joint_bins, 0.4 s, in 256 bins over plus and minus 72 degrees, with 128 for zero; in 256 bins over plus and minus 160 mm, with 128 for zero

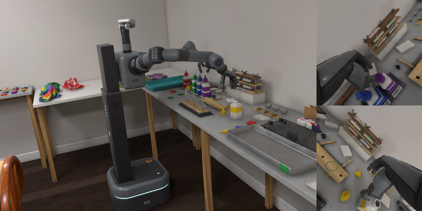R joints 68 111 -79 95 120 -43 -20, 529 -564 169, 0 0 -100, 98 20 0, 66, tips 17 5 123, 27 88 125, 6 88 124, -13 40 67. L joints 78 25 -61 93 49 -84 63, 607 -112 203, 0 1 -100, -96 28 0, 32, tips 16 -23 123, 26 -71 125, 6 -71 125, -13 -40 67. Torso joints 590. Base. Camera -481 -2172 669, 30 91 -29, 93 -34 -10

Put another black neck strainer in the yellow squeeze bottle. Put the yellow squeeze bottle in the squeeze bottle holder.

123 117 126 95 147 122 102 177 128 128 128 128 128 128 128 128 128 128 128 128 130 109 116 105 121 139 134 84 128 128 128 128 128 128 128 128 128 128 128 128 127 128 128 128
